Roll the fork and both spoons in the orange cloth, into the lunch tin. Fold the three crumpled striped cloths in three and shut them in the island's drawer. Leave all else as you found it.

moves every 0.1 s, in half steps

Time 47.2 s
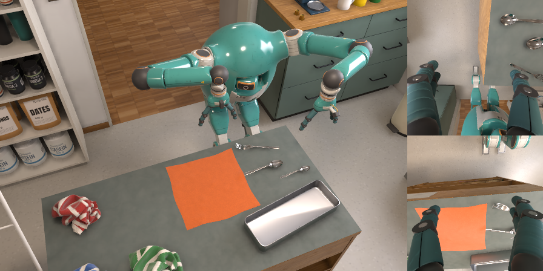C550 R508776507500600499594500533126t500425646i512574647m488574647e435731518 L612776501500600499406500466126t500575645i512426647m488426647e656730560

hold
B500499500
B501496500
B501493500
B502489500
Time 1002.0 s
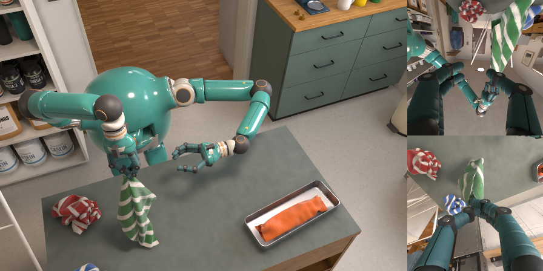C550 R438721400506598483600494500000t500503642i512499645m488509646e370689438 L472759439406500467533500406040t500529645i512472647m488472646e553757529

hold
hold
hold
hold
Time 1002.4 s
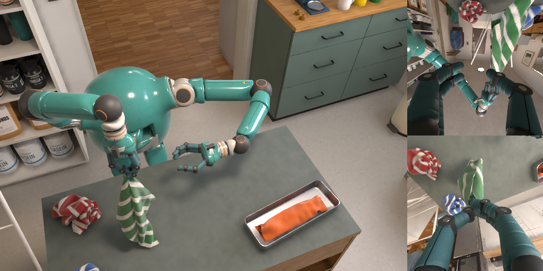C550 R438721400506598483600494500000t500503642i512499645m488509646e370689438 L473759439406500467533500406040t500529645i512472647m488472646e553757529

hold
hold
hold
hold
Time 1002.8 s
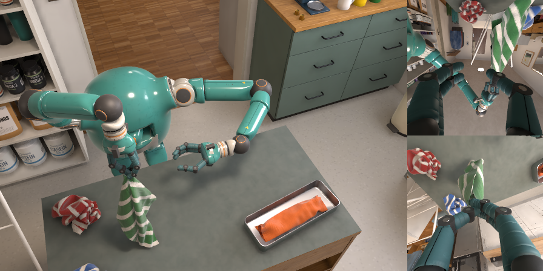C550 R438721400506598483600494500000t500503642i512499645m488509646e370689438 L473759439406500467533500406040t500529645i512472647m488472646e553757529

hold
hold
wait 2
R500482502494496499500 L502506491
R501466506488490500500 L502510481499500504500
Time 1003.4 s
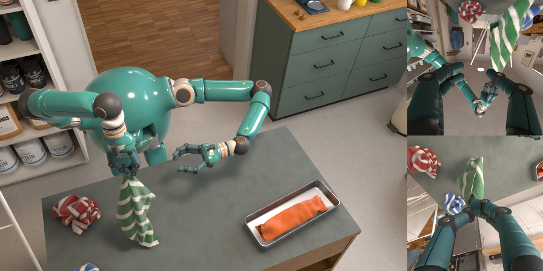C550 R438718401507598480600494502000t500503642i512499645m488509646e370689438 L473760438406499467533500406040t500529645i512472647m488472646e553757528

R502458508486488501500 L504512479
R501460506486488501500e499496506 L504512481499500504500
R499458506484488501500e498500502 L504512479497500505500
R499462504486490501500e498498502 L502512479497500505500
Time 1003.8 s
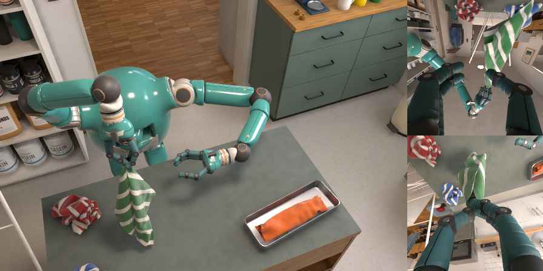C550 R438710402508595470599495512000t500503642i512499645m488509646e370687440 L474763433406495467533500406040t500529645i512472647m488472646e553764524

R501460506485490499500e499496504 L504512481499498504500
R502460508486488501500e499498504 L504510481499498504500
R500460508484488501500e501498504 L504512479499500506500
R501460506484488501500e501498504 L504512479499500506500
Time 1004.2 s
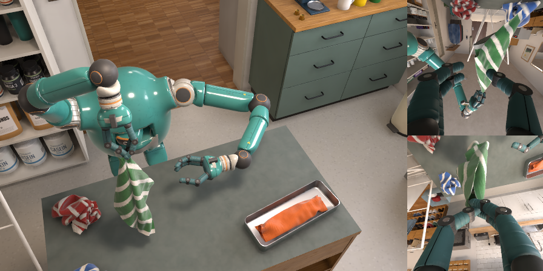C550 R438701403511591460598497521000t500503642i512499645m488509646e370686441 L475765429406491467533500406040t500529645i512472647m488472646e552769520

R501462504486488501500e503498504 L504514481499500504500
R501460506486488501500e503496504 L504512481497500505500
R500460508486488501500e501498504 L502512479
R501462506486490501500e501500506 L502512479499500504500
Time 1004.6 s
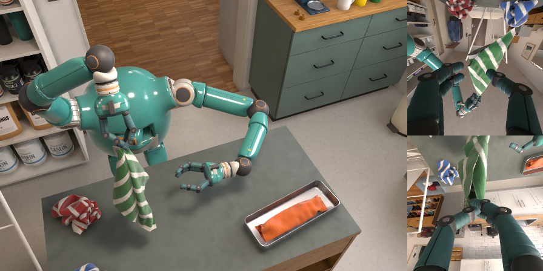C550 R438692404515586452595500530000t500503642i512499645m488509646e370686442 L476768424406488467533500406040t500529645i512472647m488472646e551774516

R501462504484490501500e503498506 L504512479499500504500
R501460506484488499500e501498504 L504510481499500504500
R499460506485488499500e501498504 L504510481499498504500
R499464504486490501500e503498504 L502512481499498504500
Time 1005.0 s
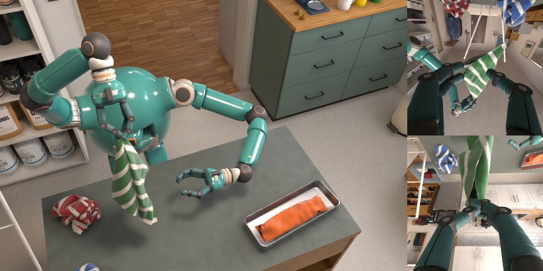C550 R438683405519580444593504538000t500503642i512499645m488509646e371685443 L477770420407484467533500406040t500529645i512472647m488472646e549778512

R501478504 L502506487
R500494502498498500500
hold
hold
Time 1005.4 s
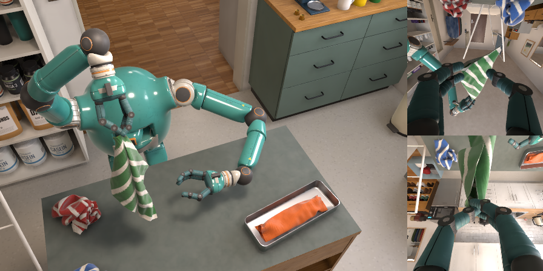C550 R438681406520579442592505539000t500503642i512499645m488509646e371685444 L477771419407483467534500406040t500529645i512472647m488472646e548779511

hold
hold
hold
hold
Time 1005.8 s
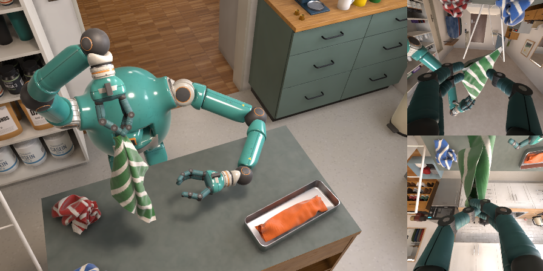C550 R438681406520579442592505539000t500503642i512499645m488509646e371685444 L477771419407483467534500406040t500529645i512472647m488472646e548779511

hold
hold
hold
hold
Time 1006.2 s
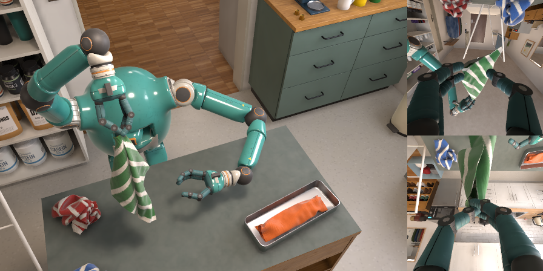C550 R438681406520579442592505539000t500503642i512499645m488509646e371685444 L477771419407483467534500406040t500529645i512472647m488472646e548779511

hold
hold
hold
hold
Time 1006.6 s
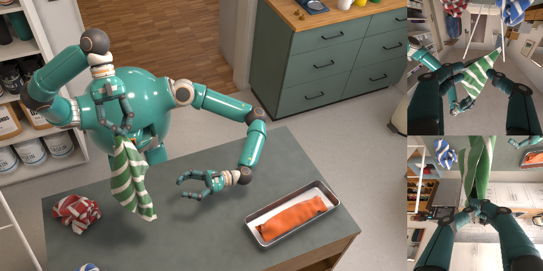C550 R438681406520579442592505539000t500503642i512499645m488509646e371685444 L477771419407483467534500406040t500529645i512472647m488472646e548779511

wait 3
R500498500
R498486502498500500500e500492502 L500488502498500500500e498498500
R497468507e501476504 L498468502e492490502
R498452511498500498500e500460508 L498450502498500500500e488476502
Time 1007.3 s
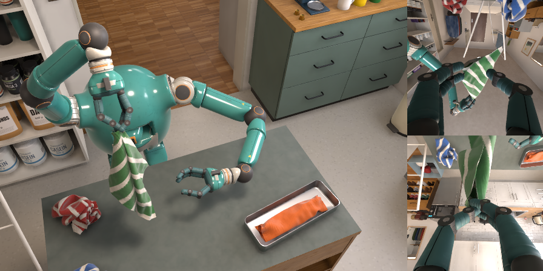C550 R438676407520578441592506539000t500503642i512499645m488509646e371683444 L477765419407483467534499406040t500529645i512472647m488472646e548778511

R498442511498500498500e501452516 L500442502498500500500e486466503
R497438507498500498500e504450522 L500440502498500498500e486462503
R499448504e502452520 L500448502e484464503
R500458502e499456516 L500456500e482466503
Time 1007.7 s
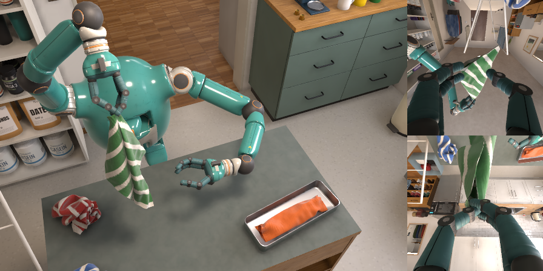C550 R438663409521577440592505539000t500503642i512499645m488509646e372672449 L477753420407483467533497406040t500529645i512472647m488472646e545770512

R500458500e500456520 L498458500e480464504
R500460498e501458524 L498462500e478464502
R501472494e502466522 L500474498e474472503
R505490485502500502500e505476517 L501490496504500501500e468480502
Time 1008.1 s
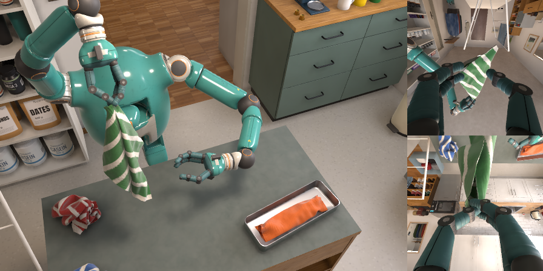C550 R438656408521578440592506539000t500503642i512499645m488509646e372663454 L477745420407483468533498406040t500529645i512472647m488472646e540763513

R508510478504500501500 L503510495e476498501
R505514485 L501514496504500501500
hold
R499490504
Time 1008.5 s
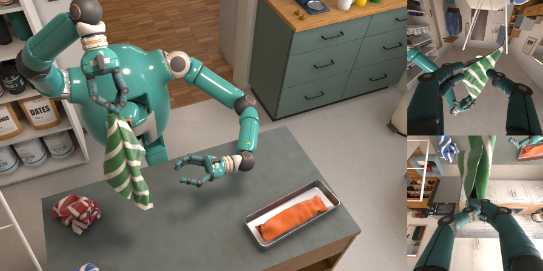C550 R439658405520579442592505539000t500503642i512499645m488509646e373663453 L477748419407483467533501406040t500529645i512472647m488472646e537763513

hold
hold
hold
hold
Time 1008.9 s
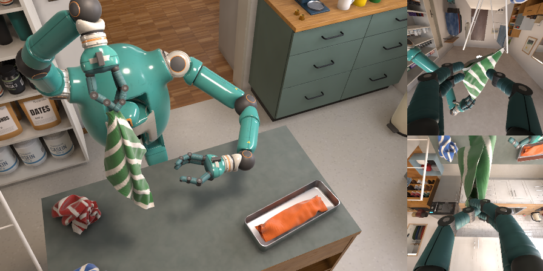C550 R439658405520579442592505539000t500503642i512499645m488509646e373662454 L477747419407483467533501406040t500529645i512472647m488472646e537763513

hold
hold
hold
hold
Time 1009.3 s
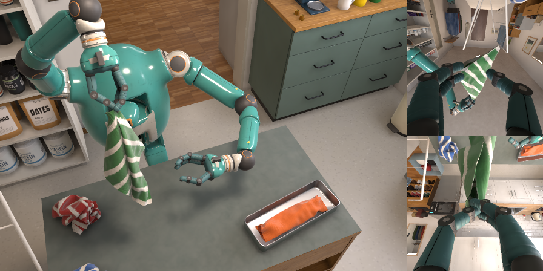C550 R439658406521579442592505539000t500503642i512499645m488509646e373662454 L477747419407483467533500406040t500529645i512472647m488472646e537763513

hold
hold
hold
hold
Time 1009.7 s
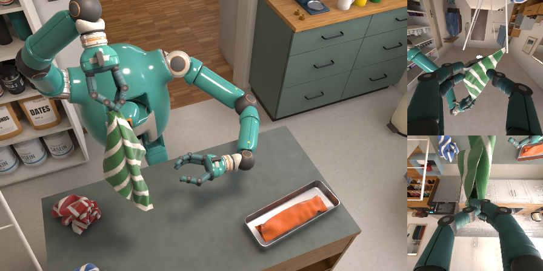C550 R439658406521579442592505539000t500503642i512499645m488509646e373662454 L477747419407483467533500406040t500529645i512472647m488472646e537763513

hold
hold
hold
hold
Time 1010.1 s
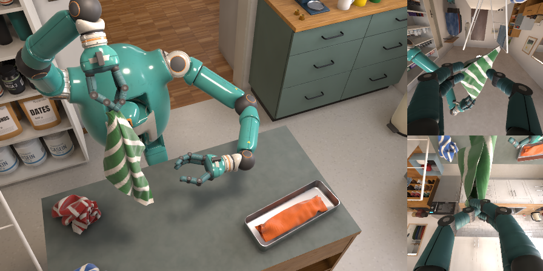C550 R439658406521579442592505539000t500503642i512499645m488509646e373662454 L477747419407483467533500406040t500529645i512472647m488472646e537763513

hold
L495504493489490498500
L487508486479482496500
L485510485475478497500
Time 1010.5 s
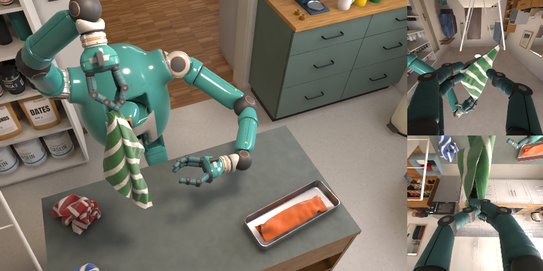C550 R439658406521579442592505539000t500503642i512499645m488509646e373662454 L475748417410481461541490409040t500529645i512472647m488472646e536765514

L485508485473478497500
L485510485475478495500
L485510485475476495500
L485508485475476497500
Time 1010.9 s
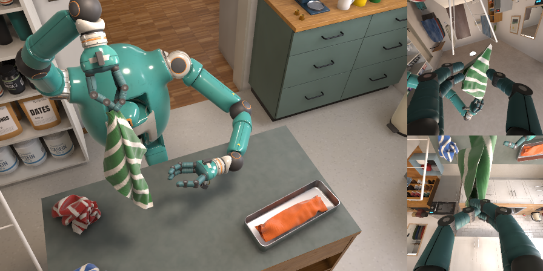C550 R439657406521579442592505539000t500503642i512499645m488509646e373662454 L472750413417475450556472422040t500529645i512472647m488472646e532773515

L485510485477478496500
L484510483475478497500
L482510483475478497500
L484510483475478497500
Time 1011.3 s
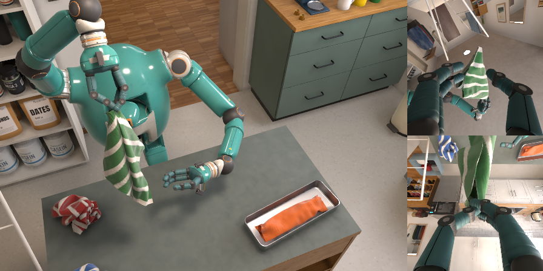C550 R439657406521579442592505539000t500503642i512499645m488509646e373662454 L469752409425467442566457439040t500529645i512472647m488472646e525783516

L484510483475478495500
L484510483475478497500
L485510485477478496500
L484510483477478496500
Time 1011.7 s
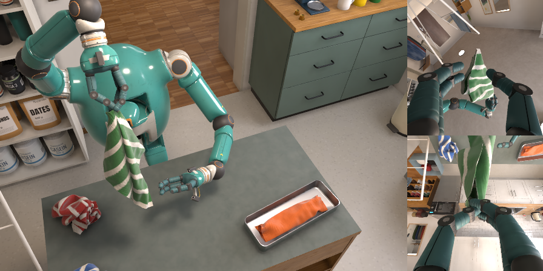C550 R439657406520579442592505539000t500503642i512499645m488509646e373662454 L466754405435457437574444462040t500529645i512472647m488472646e512795514

L485510485477478496500
L490506490485486499500
L497502496
hold
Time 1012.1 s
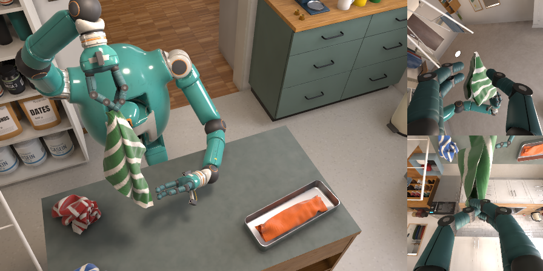C550 R439657406521579442592505539000t500503642i512499645m488509646e373662454 L464755403439453436575441471040t500529645i512472647m488472646e506798514

hold
hold
hold
hold
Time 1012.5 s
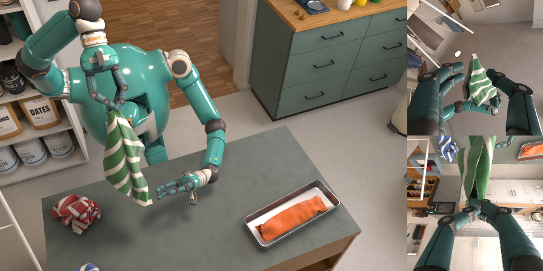C550 R439657406521579442592505539000t500503642i512499645m488509646e373662454 L464755403439454436575441471040t500529645i512472647m488472646e506798514

hold
hold
hold
hold
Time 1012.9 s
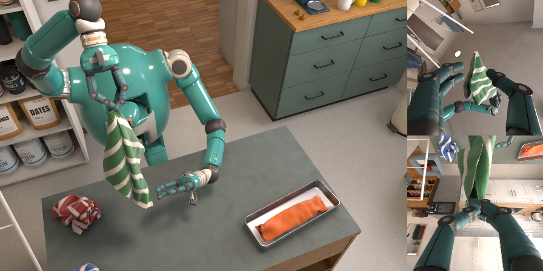C550 R439657406521579442592505539000t500503642i512499645m488509646e373662454 L464755403439454436575441471040t500529645i512472647m488472646e506798514

hold
hold
L492492491
L483486485
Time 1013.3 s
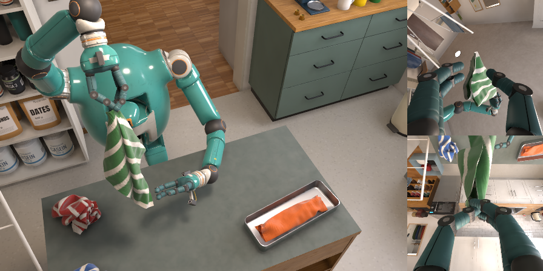C550 R439657406521579442592505539000t500503642i512499645m488509646e373662454 L463754402439453436575441471040t500529645i512472647m488472646e506798513

L478482482
L478482482
L480482481
L480484483
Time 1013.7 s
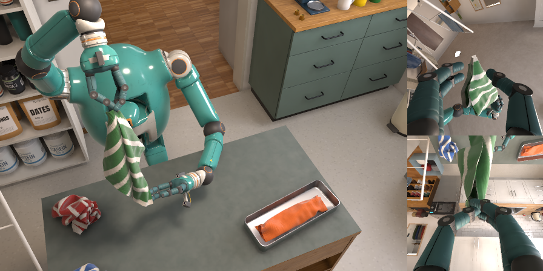C550 R439657406520579442592505539000t500503642i512499645m488509646e373662454 L459750398439453436575441471040t500529645i512472647m488472646e505796508

L488492490
hold
hold
hold
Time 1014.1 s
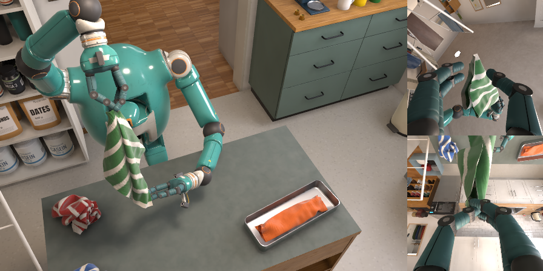C550 R439657406521579442592505539000t500503642i512499645m488509646e373662454 L458750397439453436575441471040t500529645i512472647m488472646e504795507

hold
hold
hold
hold
hold
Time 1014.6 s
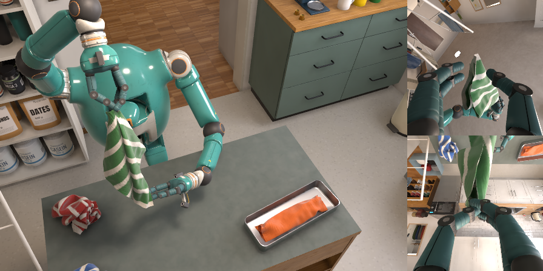C550 R439657406521579442592505539000t500503642i512499645m488509646e373662454 L458750397439454436575441471040t500529645i512472647m488472646e504795507

hold
L492492491
L482486483502502500500
L478482482
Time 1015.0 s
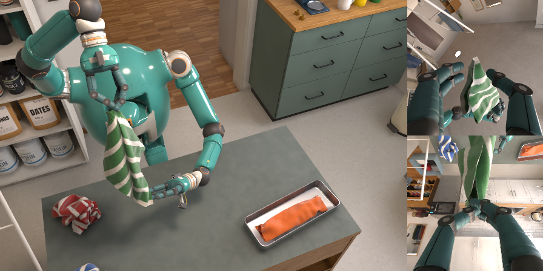C550 R439657406521579442592505539000t500503642i512499645m488509646e373662454 L455748395438454436575441469040t500529645i512472647m488472646e504794504

L480484481
L480484481
L480484483
L488492490
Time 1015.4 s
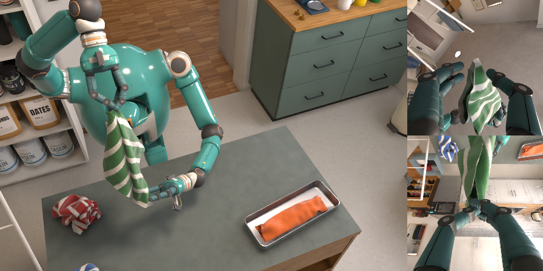C550 R439657406521579442592505539000t500503642i512499645m488509646e373662454 L451744391438454436575441469040t500529645i512472647m488472646e503792499

hold
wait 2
Lt500495500i500505500m500505500
hold
Li500505500
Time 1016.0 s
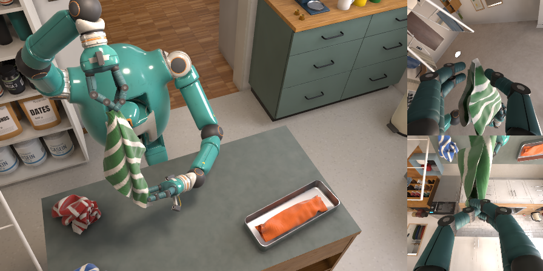C550 R439657406521579442592505539000t500503642i512499645m488509646e373662454 L451744391438454436575441469031t500525645i512476647m488476646e502792499

Lt500495500i500505500m500505500
Lt500495500i500505500m500505500
Li500505500
Lt500496500i500505500m500505500
Lt500496500i500505500m500505500
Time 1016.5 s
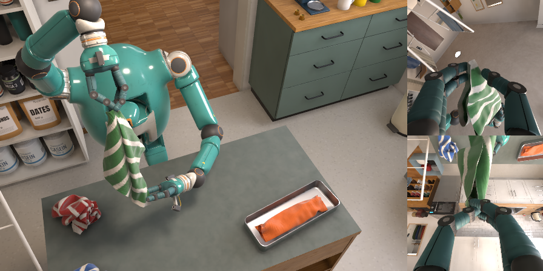C550 R439657406521579442592505539000t500503642i512499645m488509646e373662454 L451745391438454436575441469020t500519645i512482647m488482646e502792499

Lt500496500i500505500m500505500
Lt500496500i500505500m500505500
Lt500496500i500505500m500505500
Lt500496500i500505500m500505500
